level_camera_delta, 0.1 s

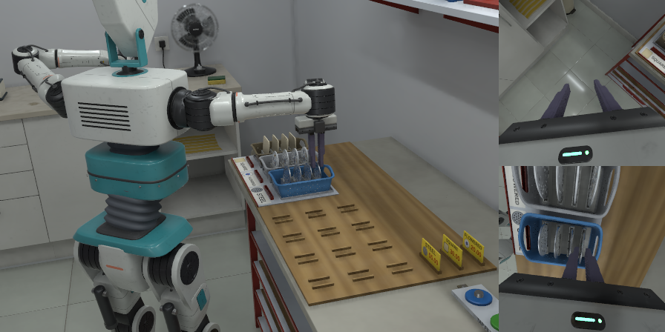R 178 744 1799, 0 100 0, 98 0 22, 16. L -439 625 2113, 19 91 38, 90 0 -44, 60. Base. Camera 1665, -3 38 92, 100 7 0

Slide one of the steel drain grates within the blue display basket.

R500500500501500500484 L500500500 B500500500
